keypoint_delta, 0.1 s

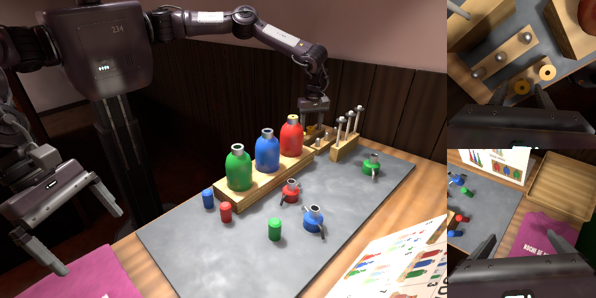R -249 330 284, 42 89 -16, -36 0 -93, 110. L 315 508 936, 0 100 0, -100 0 -2, 56. Base. Camera 585, -4 53 85, 100 8 0

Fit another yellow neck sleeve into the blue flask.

R500500500500500500500500500 L500500500528499499472499499 B500500500
